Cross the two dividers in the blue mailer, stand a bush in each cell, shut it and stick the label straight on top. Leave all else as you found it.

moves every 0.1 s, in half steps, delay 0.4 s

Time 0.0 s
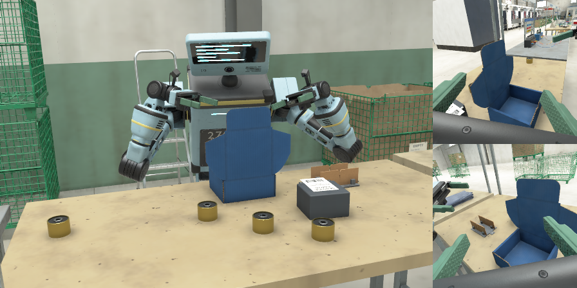C514 R493555618585518451451493413110e418616640 L560556619432510428433531567110e635615680

hold
R500492500e485486504 L500494500e503490503
R501478502e460462512 L501478502e509472508
R499462502e451442516 L499460502e511452509
R498454501498500501500e455434517 L499452502498500501500e509446510
R498454501e461436517 L500454500e507448510
R500466500502500499500e468448520 L501468498e506458513
R501484498e474468518 L501486498502500499500e506474513
R499500496e484488511 L501500498
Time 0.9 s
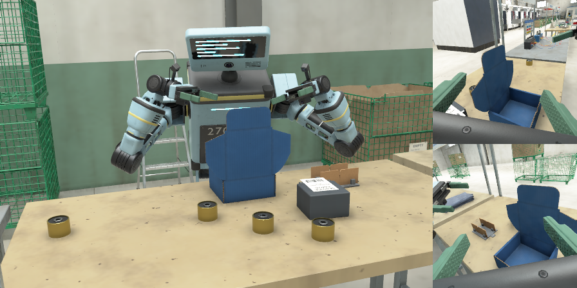C514 R493547618585518450451492413110e409605643 L560548620432509427433531567110e637606682

R499502498e494498502
hold
hold
hold
B501502502
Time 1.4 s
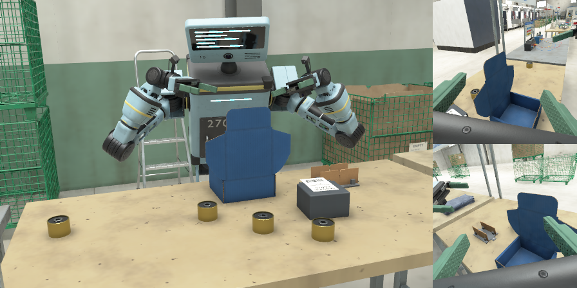C514 R493543618585518451451493413110e403597646 L560545619432510428433531567110e638600684

B503507505
R502500499 B506514510
B509521516
B511526520
B513530523
B514533525
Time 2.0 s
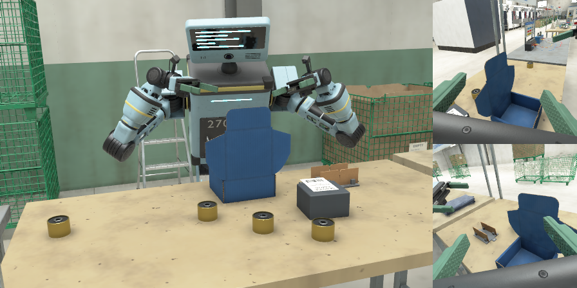C514 R495543617586518451452493413110e407597644 L563544619433510427432531567110e642600685

B514534525
B514532525
B513530523
B511526520
B509521516
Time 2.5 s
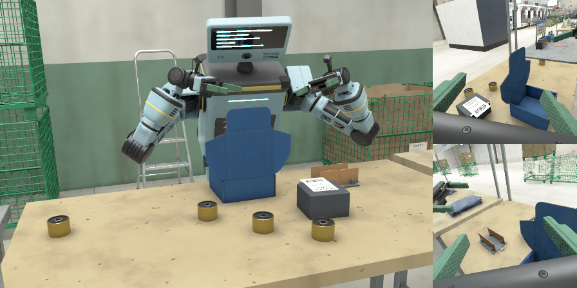C514 R522543612589518459459493409110e433597630 L589544619439510421427531561110e662600692

B507515512
B504508507
hold
hold
hold
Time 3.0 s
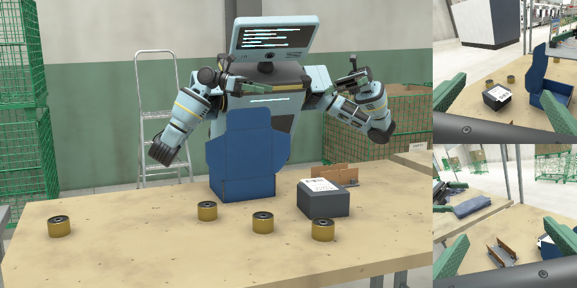C514 R547543609592518466467493406110e454597621 L613544622445510417422531555110e679600699

hold
hold
R514496511501494504493 L490510493505506496493
R528490525503488510480 L477522484510512493480
R545488535504480515500 L467536474514520492500
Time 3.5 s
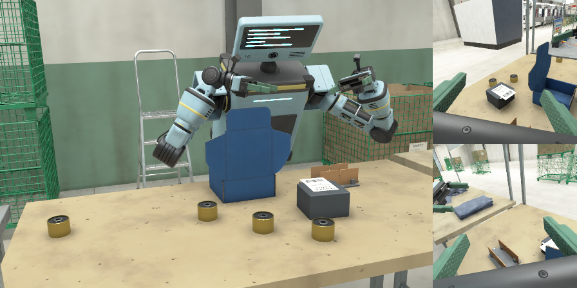C514 R548543609592518467467493406110e455597620 L614544622446510416422531554110e679600699

R558488541506474519465 L461546467518524489482
R563496544506474521500 L459550468521526488500
R562506542504474522460 L460554470521526486484
R561518538505474524470 L465558473521526486500
R559530533503476524474 L469560473523526485487
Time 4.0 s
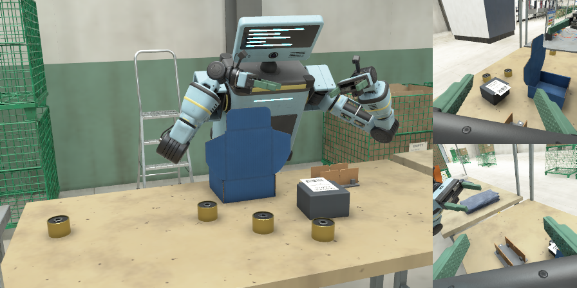C514 R556541614594527478479493402110e464588612 L609550618438520424430530565083e678598693

R559544523501478525500 L476566474523524485500
R556556515502478527500 L483570472523522485500
R552570506502480529500 L497576470525522486500
R548582492500484529500 L512580469527518486500
R541590482498486528500 L530580468525514484500
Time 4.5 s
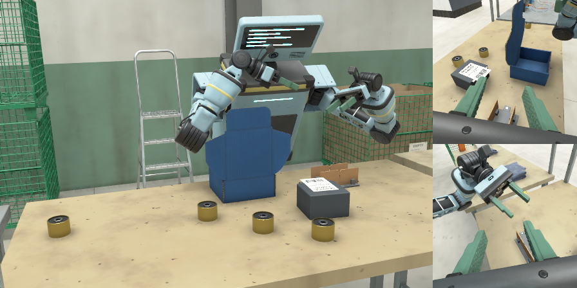C514 R572544625589546500503494400050e479580606 L600564610426541446451523584050e673597683

R531592472498488528500 L545572468523510485500
R525592464497492526500 L547554474516504489500
R521590456496494522500 L535532484508500493500
R513586452495496520500 L519516492505498496500
R509578452495498518500
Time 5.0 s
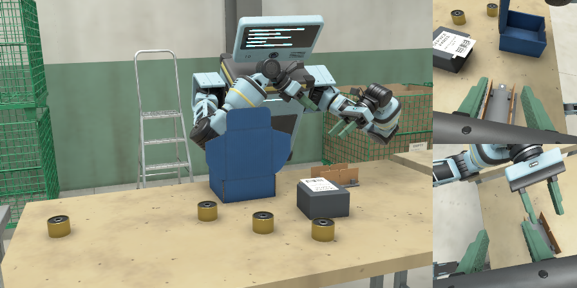C514 R587567624570570515523498403050e492581606 L602588601426562474471505596050e668595674

R505560461496498514500
R503540474496498509500
R502520487499500504500
hold
hold
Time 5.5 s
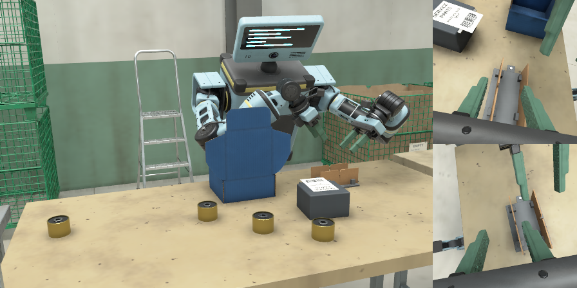C514 R591590612553583516528500404050e495585607 L609594598428567480472499596050e668594674

hold
hold
hold
Le511484503
Le526466509
L502500499e530456510
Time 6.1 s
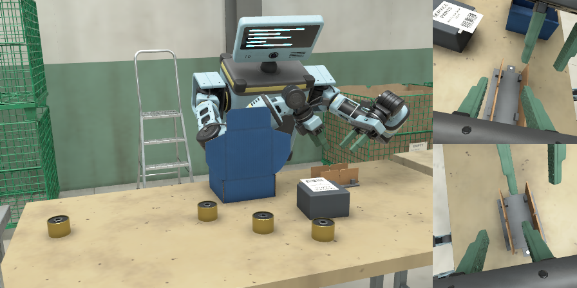C514 R592594609551585515528500404050e496585607 L609594598429567479472500596050e668594674

Le530452510
Le526454509
Le521456508
Le519456507
L502500499e516456506
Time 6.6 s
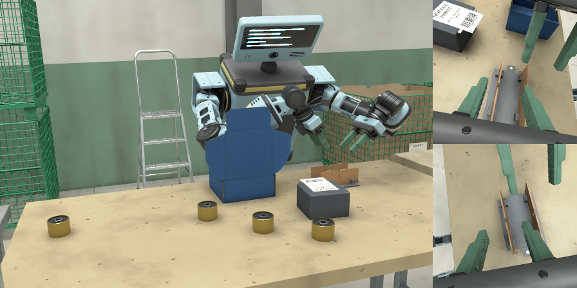C514 R592594609551585515528500404050e495585607 L609594598429567479472500596050e674585676

Le514456506
Le512456505
Le509456504
Le507458502
Le505468503
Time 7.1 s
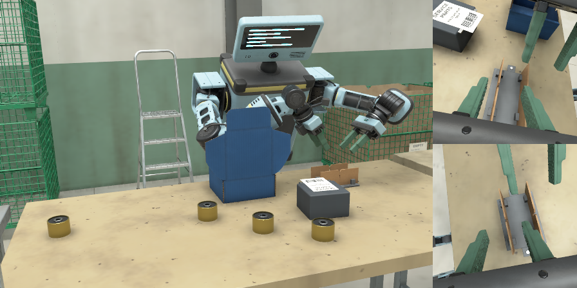C514 R592594609551585515528500404050e495585607 L609594597428567479472500596050e679573677

hold
hold
hold
Re494488495
Re482466489
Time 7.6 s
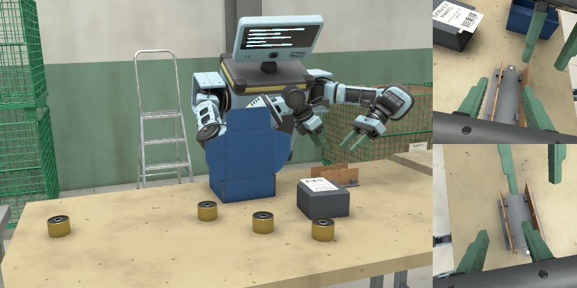C514 R592594609551585515528500404050e495585607 L608594598428567479472500596050e681564678

R499498498e475448484 L500500500
Re473442487
Re478444490
Re479442492
R499500498e479440494
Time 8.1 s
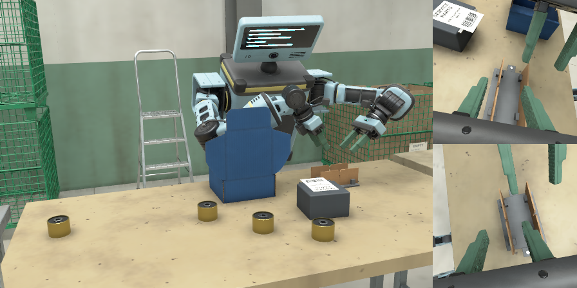C514 R592594609551585515528500404050e492578605 L609594598428567479472500596050e681564678

R500496500e484440496
R500498500e489450499
Re494472500
R499500498
hold
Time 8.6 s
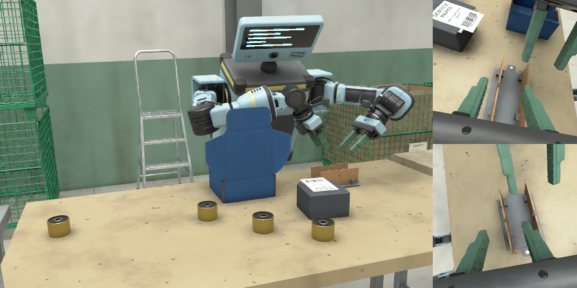C514 R592594609550585515529500404050e487562603 L609594598428567479472500596050e681564678

hold
hold
R501518502499500498493 L501518498500500500493
R501540504499500498482 L503540495500500500482
R501558504 L502558493
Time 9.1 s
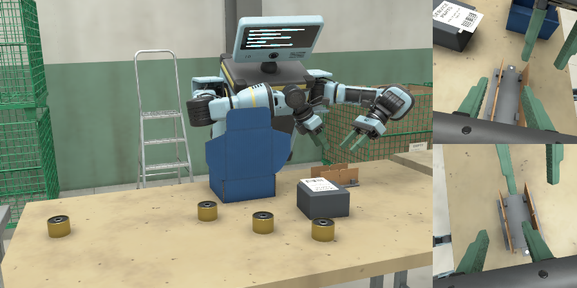C514 R592594609550585515529500404050e486558603 L608594598428567479472500596050e681564678

R501568504498500501491 L500566494499500498492
R501570502 L501568498
R501562502500500500496 L500562500500498500496
R500550500 L500548500e499514502
R500538500 L500536500
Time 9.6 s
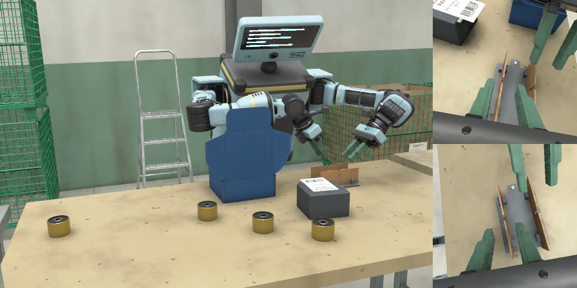C514 R592606610551585515529500404024e486565603 L609605596429567479472500596024e680570678

R500520500 L500518500
hold
hold
R498500501500500500480 L500500500500500500480
hold
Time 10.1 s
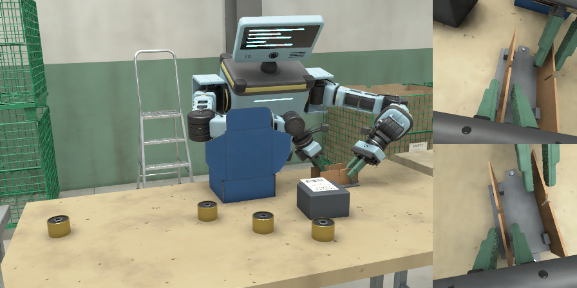C514 R592618610551585515529500404020e486571604 L609617596429567479472500596020e679574678

hold
R500500500
R500496500 L500496500
R500478500 L500476500
R500454500 L500452500
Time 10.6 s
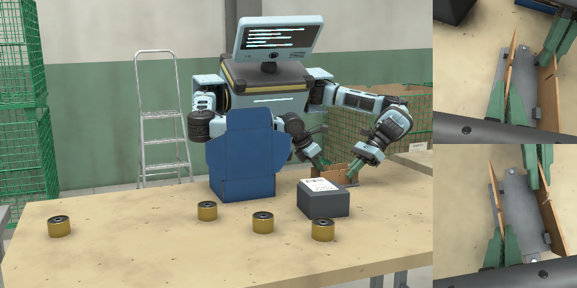C514 R592618610551585515529500404003e486571604 L609617596429567479471500596003e679574678

R501436502 L500432500498502499500
R501428504502502499500 L498424501496504499500
R499442511511510503500e501466498 L497442505486510496500
R495460518520516505500 L498464507475514493500
R494474521523520506500 L496478509471518492500
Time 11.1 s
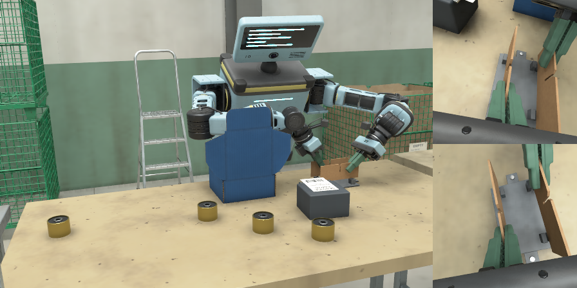C514 R592609610551585515529500404002e486567604 L609608596429567479472501596003e680570678

R492482523525520507500 L496482509471520492500
R493484525527520507500 L496484509471520492500
R494484523527522507500 L496484509471518492500
R494484523526522509500 L496482509471518492500e508494514
R493484525526522509500 L495482510471520492500
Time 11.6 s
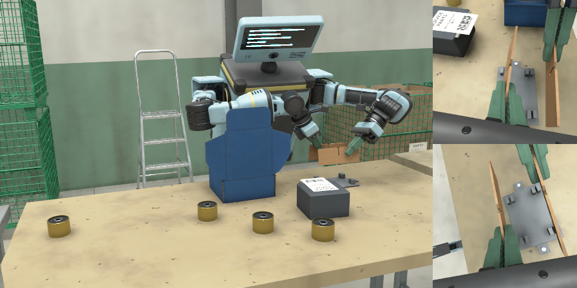C514 R590598615549584522514517402002e485562603 L608597598430567474486523596003e682567680

R493484525525520507500 L496482509471520492500
R493484525525520507500 L495484510471518492500
R495484524527522507500 L495482510471518492500
R494484523527522507500 L496482509471520492500
R492484523525522507500 L496482509471520492500
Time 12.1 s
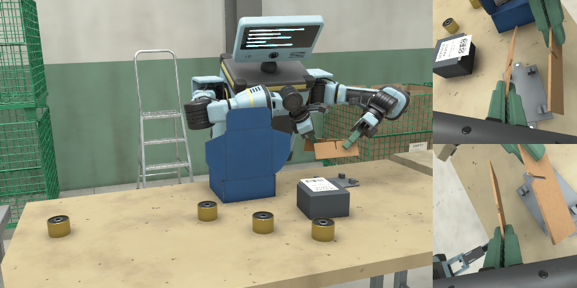C514 R588594622549581532491541409002e484561603 L607592601430564468506550586003e684567684

R494484523525522507500 L495482510471518492500
R495484524525520507500 L495482512471518492500
R495484524527520507500 L496482509471520492500
R494482523527522507500 L495484510471520492500
R494484523525522507500 L495482510471518492500e506498513
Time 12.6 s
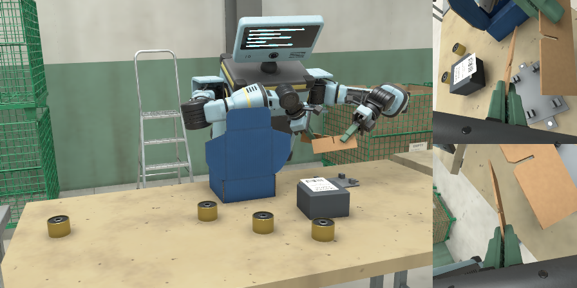C514 R586589628551576540470560426002e481561603 L606587604429560463525571566003e686568688

R495484520525522507500 L495482510471518492500e506496513
R497484520525522507500 L495482512471520492500
R501486512525522507500 L493486510471520492500
R506490507527520507500 L488490510471518492500
R510494499527520507500 L486494510471518494500
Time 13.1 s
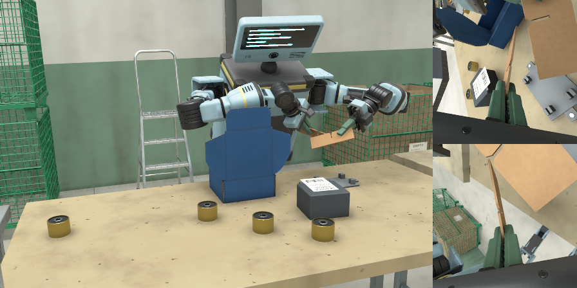C514 R585585635555569547452572451002e478560604 L605582606427555459541583537003e687568691

R515496494525522507500 L484496511471520492500
R518496491525522507500e502496499 L482496511471520492500
R518496489525522507500 L482496511471518492500
R517496487525522507500 L482498511471518492500
R518498489525522507500 L484498511471518492500
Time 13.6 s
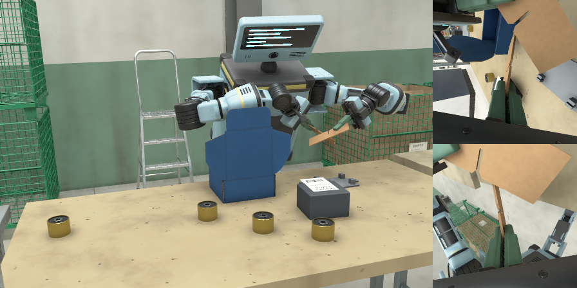C514 R587582636561561551439577481002e476561604 L601580609423549459552585504003e687571693

R518498489523520506500 L484498511471518492500
R516496489523520506500 L484498511473518493500
R510496493518516505500 L488496508480514495500e500502500
R507498496511510503500 L491498505486510496500
R503500497
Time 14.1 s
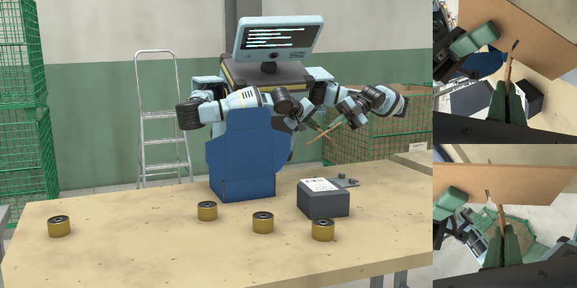C514 R592581633567553552432573512002e477561604 L597579612420544459557577471003e687574693

R502502499502502501500 L499500502498502499500
L500500500498500501500
L500500500
hold
hold
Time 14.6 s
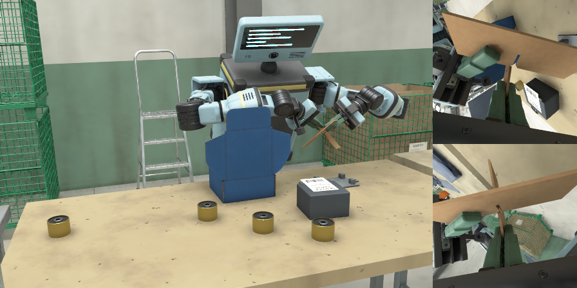C514 R594581632570550551432569526002e477562604 L595579614418542461556571457003e687575693

L504502499
R499498498 L507504496502502501500
hold
R500500500
R498500499 L501500502
R497500497 L501500504
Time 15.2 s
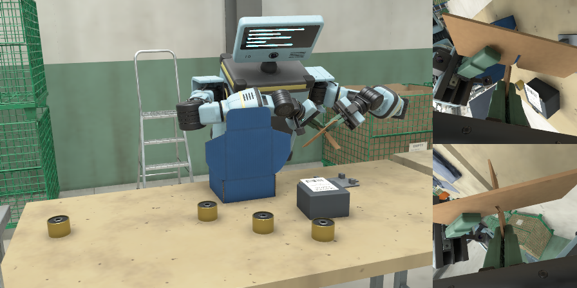C514 R594581632570550551432569526002e477561604 L595579614418541461556571457003e687576693

R496500495 L504502505
R496498493 L504502507
R495498491 L505502509
R495498489 L507502510
R495498489 L507502510
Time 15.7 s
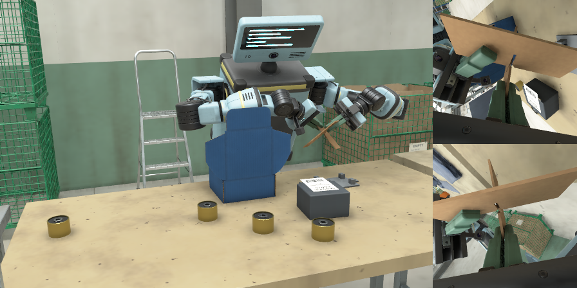C514 R593581631570550551432569526002e477562604 L596579614417541462555572457003e687576694

R495498489 L505502511
R493498490 L505502511
R494498487 L506502513
R494496487 L505502511
R495496491 L505502509
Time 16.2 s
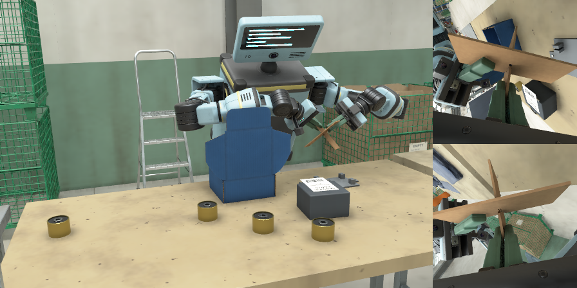C514 R592580629570550551432568526002e476562604 L597580616417541462555572457003e688576697

R498498492 L502502508
R498498494 L502502506
hold
hold
L501502502502502499513
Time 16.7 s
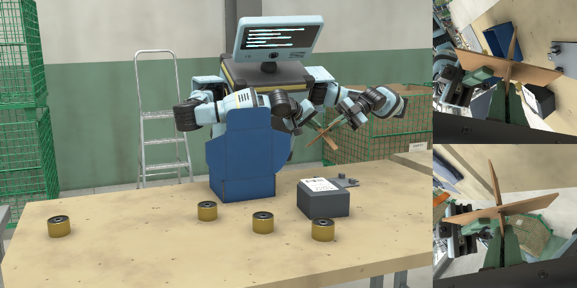C514 R590580626570551551432568526002e475562604 L599580619417541461555571457003e689575700

hold
hold
hold
L504498499
L518484497
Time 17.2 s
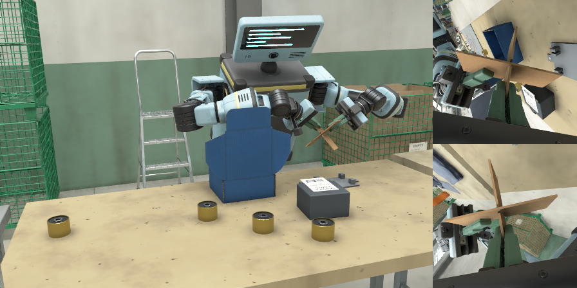C514 R590580625570550551432569526002e474562604 L599580620417541462555572457015e689575701

L536470494500498500507
L550460494504494501500
L557462494511488503507
L543478496519482507500
R498500501498498499500 L523500500524478510505
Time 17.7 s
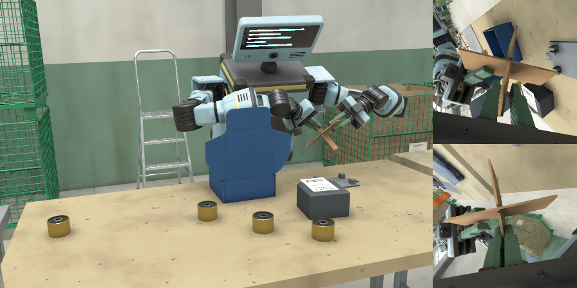C514 R590580625570550551432569526002e474562604 L603577619417541462555572458021e690574702

R489502499493494498500 L511510503526474509500
R480502497486490496500 L511510503525474507505
R470500496479484494500 L512510505526474509500
R463500494475478493500 L514512504526474509504e503482518
R458502493473476493500 L514512504526476509500e503482516
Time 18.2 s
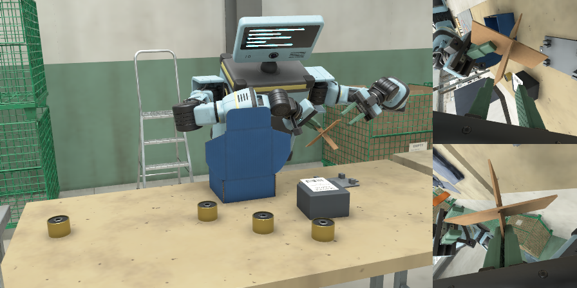C514 R589580625569551551432570523002e474562605 L613573618422544455556581482033e692570708

R458504493473476493500 L513510502526476509505
R456506492473476493500 L514512504526474509500
R455506490472476491500 L512512505525474507505
R455506488471476492500 L512510505525474507500
R452510487471476494500 L514512504526474509505
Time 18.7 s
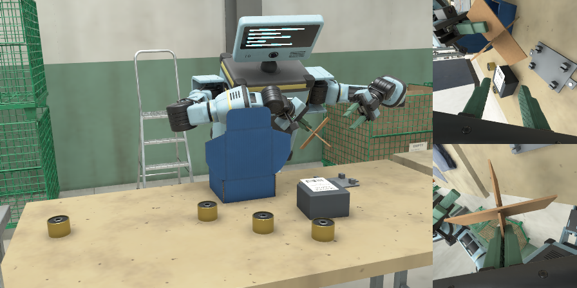C514 R579580624563558551436576493002e468562606 L617576619430549448549586516047e693566713

R452510485473476493500 L514512504526476509500
R452510485472476491500 L512512507526476509505
R451512483472476491500 L512512507526474509500
R451512481471476494500 L514510506527474507503
R453510480471476494500 L514510504527476507500
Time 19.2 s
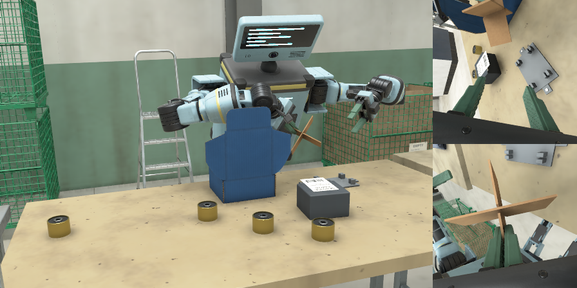C514 R566582620557567548448574458002e460563608 L620579621439557445534582547057e693564715

R453512480472476491500 L512512505526474509500
R451512481472476491500 L512512507526474509500
R450512479471476492500 L512512507526474509505
R450512477471476494500 L512512507525474507500
R451512475473476493500 L512512507525476507500
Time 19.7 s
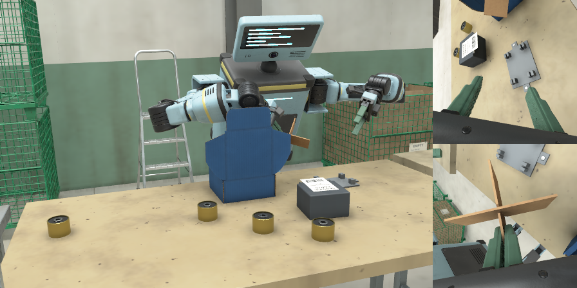C514 R553586615552574542467563429002e451564612 L624582622447566446513569572065e693563715

R450512471472476491500 L512512507526476509500
R449512469472476491500e462496526 L512512507526474509505
R449512469471476494500 L512510507526474509500
R449510467471476494500 L513510509526476509503
R448510465472476491500 L511512509525476507500e501492496
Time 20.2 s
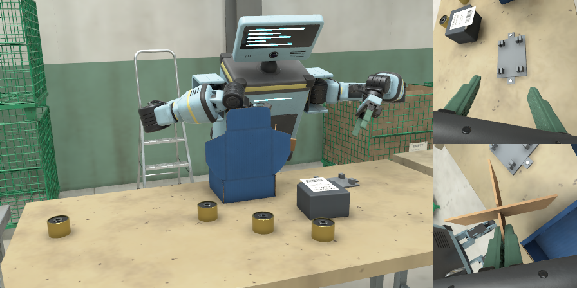C514 R539589608550580533490543410002e442565618 L627585624454574451488549586070e693562714

R448512465472478491500 L510512507525474507500e500492494
R451512466473478493500 L510510507526474509500e500498494
R453510468473478493500 L513510509526476509505e497496490
R464508475477482494500 L513510509525476507500
R476504482484488496500 L510508507523476508500
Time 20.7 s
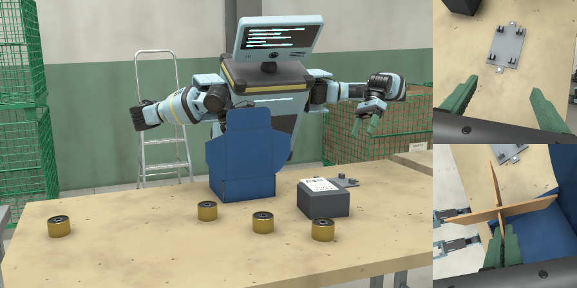C514 R525592598550584522515517403002e433565626 L631588626458581459462525589078e693561713

R487504491 L508510506519482507500
L505506503514488504500
R501500502500500500500
L500500500
R500500500
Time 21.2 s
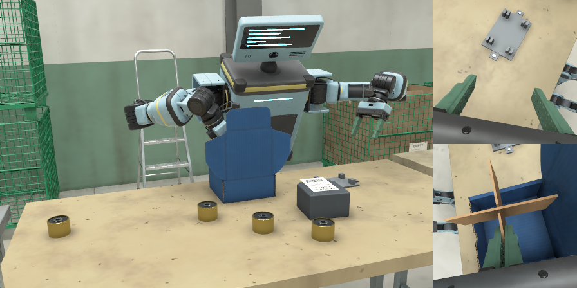C514 R516594592551584515529500404002e428565630 L634591628459586469442502582083e693560711

hold
R499502498 L499500496
R488512489 L497502476499500502500
R477524480 L494502452497500503500
R479538477502498499500 L492502421495500506500
R484552482 L488502401494500508500
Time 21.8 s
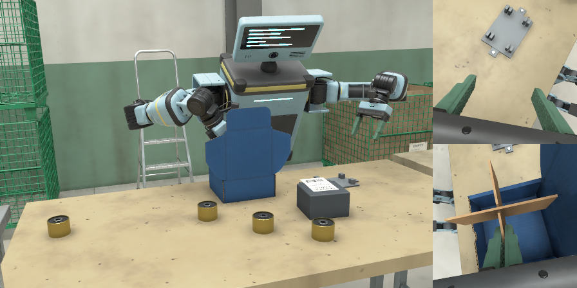C514 R516594592551584515529500404002e428565631 L634591629459587470440500580083e693560710

R493562490 L488504393492498509500e475508422
R497564497 L489504391490498509500e472504425
R498558501 L488502393490500509500e466510425
R500550500 L488500401492500509500
R500540500498500501500 L492502421493498506500
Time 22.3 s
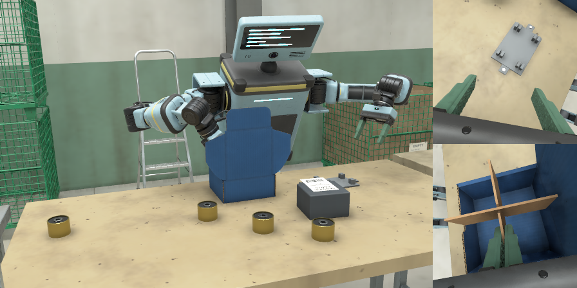C514 R512604588552584517530501405002e427569632 L631592610455583468441499580083e688563693

R500530500498500501516 L495502445495498504500
L498498473
R500504500
R500500500
R500496500 L500500500
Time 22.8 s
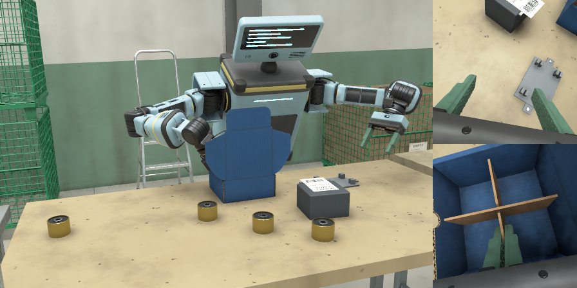C514 R512618588552584516530500405003e427572633 L629593584449577462440499580083e679565676

R500476500
R500452500500500500508
R499434504499496502500
R499430511496490507520e505476490
R497454518491480511500e505478490
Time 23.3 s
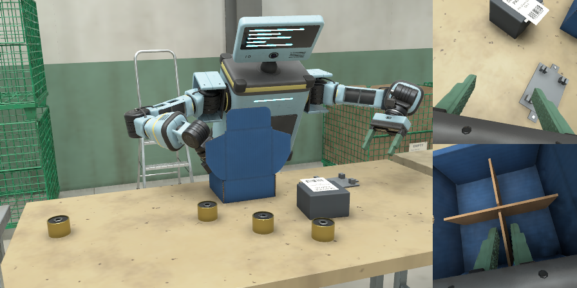C514 R512618588552584516530500405018e427572633 L628593582449577461440500580083e679566676

R494484523488474516512e507486490
R493496525489472518500
R493496525487470518512
R495498524486470517500
R495498524486470517506
